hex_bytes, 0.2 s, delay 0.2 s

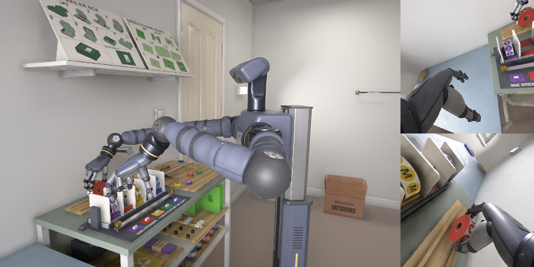R -461 417 1133, -20 98 -1, -34 -8 -94, 71, tips 16 1 125, 23 88 126, 6 87 125, -10 41 58, -21 40 52. L -199 300 737, 0 100 0, 100 0 2, 90, tips 15 6 124, 24 -99 125, 7 -99 125, -10 -40 66, -21 -39 60. Base. Camera 492, 0 16 99, 100 0 0

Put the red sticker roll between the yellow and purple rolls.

88487460F88E7D7A186A6800800800800800800800800800800800800800800800800800800800800800100800800800800800800800800800800800800800800800800800800
